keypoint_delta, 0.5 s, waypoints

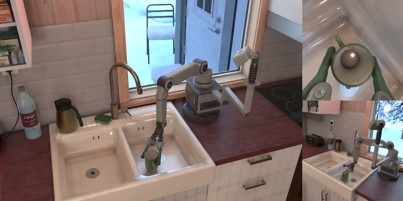R -26 1224 1330, -29 87 -40, -81 0 59, 90. Camera 1303, -1 53 85, 100 2 0

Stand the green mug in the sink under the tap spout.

R475500594436500520512501534
